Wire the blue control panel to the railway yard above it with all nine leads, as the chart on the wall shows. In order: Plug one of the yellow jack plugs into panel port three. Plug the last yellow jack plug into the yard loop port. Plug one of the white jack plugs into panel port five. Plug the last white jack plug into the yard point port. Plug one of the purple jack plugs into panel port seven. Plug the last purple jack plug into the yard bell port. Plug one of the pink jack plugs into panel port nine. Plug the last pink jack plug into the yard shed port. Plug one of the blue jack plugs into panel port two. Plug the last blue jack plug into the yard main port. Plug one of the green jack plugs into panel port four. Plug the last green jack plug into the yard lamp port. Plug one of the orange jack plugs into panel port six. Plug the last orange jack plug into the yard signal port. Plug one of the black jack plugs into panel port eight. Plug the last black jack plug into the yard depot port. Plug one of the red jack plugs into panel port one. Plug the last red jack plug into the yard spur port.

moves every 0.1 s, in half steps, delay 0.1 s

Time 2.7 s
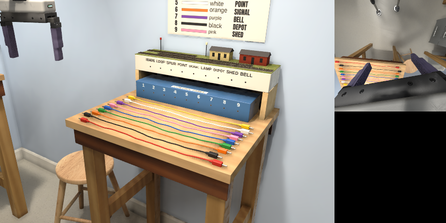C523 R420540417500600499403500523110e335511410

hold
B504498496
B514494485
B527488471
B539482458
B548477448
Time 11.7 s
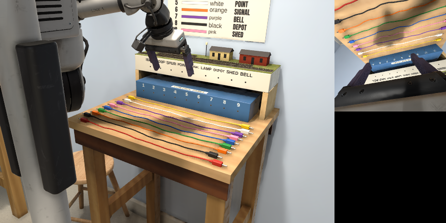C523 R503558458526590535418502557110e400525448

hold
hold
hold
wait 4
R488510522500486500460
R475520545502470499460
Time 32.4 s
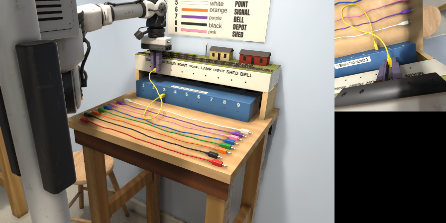C523 R489576526501600498416502554011e429525459

R505500508
R505500508
R508500509
R508500512
R508500512
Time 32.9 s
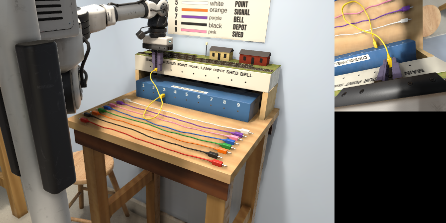C523 R490576528500600498416501554011e432525460

R510500512
R512500514
R510500512
R506500506
R504500502
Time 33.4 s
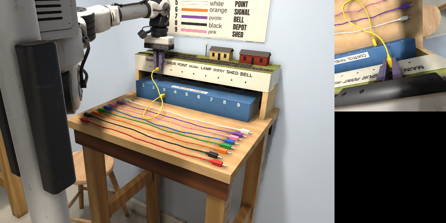C523 R491576529500600497416501554011e435526460

R502500499
R501500497
hold
hold
R501500497499500498515
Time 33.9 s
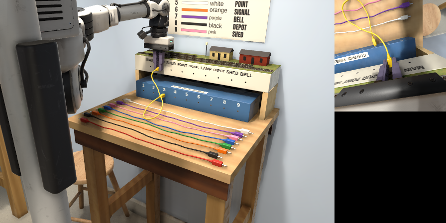C523 R491576529500600499416501554011e433526460

R501500497499500498509
hold
hold
hold
hold
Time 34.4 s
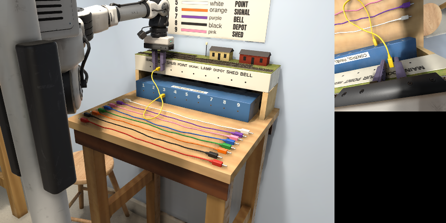C523 R491576529501600498416502554020e433526460

hold
hold
R496476483502506499500e482480495
R495456463501512497500e460470486
R512458445503522493500e456476488
R538478434501532490500e465490490
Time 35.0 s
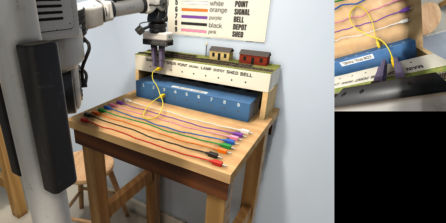C523 R492569522504600499421503561020e426521458

R556496432502536489500e475500495
R562506433502536489500e484508498
R564510434502536489500e494514502
R565512436500538488500e503518505
R565514436501538490500e506518506
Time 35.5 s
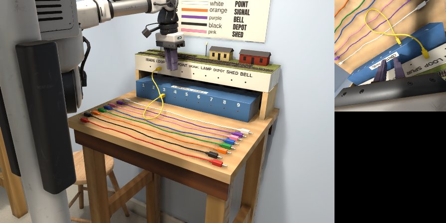C523 R506570505513599500443508582020e423522457

R566514437502536489500e509520506
R565512436502536489500e511516505
R565512436501536487500
R565512436502536489500
R565514436502536489500e524522508
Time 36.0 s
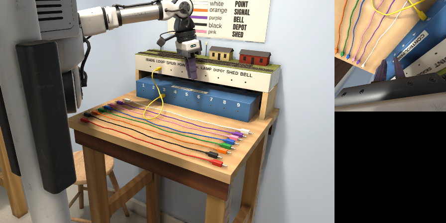C523 R523573488522597496475510596020e426527459

R565512436502536489500e529516507
R565512436501536487500e532520508
R564512434501536487500e536520507
R564512434502536489500
R563512435502536489500
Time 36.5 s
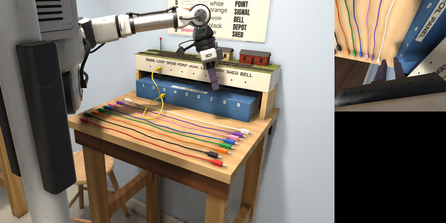C523 R541576471530595489509508599020e434532461

R563514435502536489500
R561522436502536489500e545524504
R560530439502536489500e544528502
R550546448502536489500e539536501
R537558461502534489500
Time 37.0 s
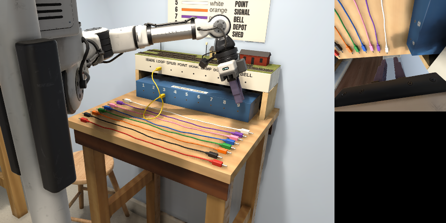C523 R558584453534592480545503589020e448542462

R520556480502524492500
R506544491501514494500
R501524497
R500508500
hold
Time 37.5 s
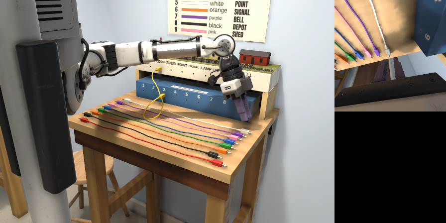C523 R561593450536590476556499583020e449549462

hold
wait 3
R499514498
R499528496499500503500e502510499
R499538496e502510499
R499538496e502514499
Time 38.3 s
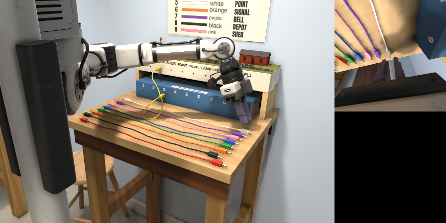C523 R561596449535591476556500583020e449550462

R499532498e499518498
R500522500e499514498
R500512500e497504499
hold
hold
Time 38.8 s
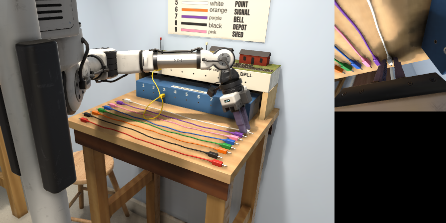C523 R561603449535591476556500583020e449553462

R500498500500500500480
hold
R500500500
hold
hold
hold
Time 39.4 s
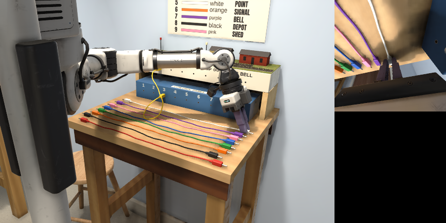C523 R561603449535591476556500583011e449553462

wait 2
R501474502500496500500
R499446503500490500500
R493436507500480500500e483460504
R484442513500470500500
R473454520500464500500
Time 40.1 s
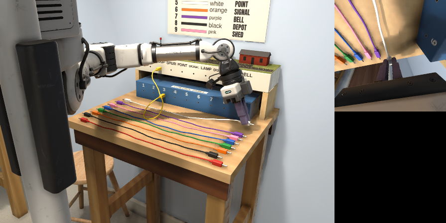C523 R560594450536591479549500587011e448548462

R461466528500462500500
R454478532500462500500
R450486533498462501500e442482495
R448494534500462500500e441482493
R448498534500464500500e447486492
